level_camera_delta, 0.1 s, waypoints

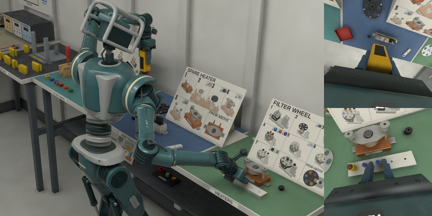R 354 1156 1813, 54 70 46, 65 0 -76, 26. L -75 849 2414, 1 100 0, 69 0 -72, 42. Base. Camera 1193, 0 42 91, 100 -1 0

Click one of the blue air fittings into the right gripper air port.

R505505503500500500500 L500499500500501500490 B500500500
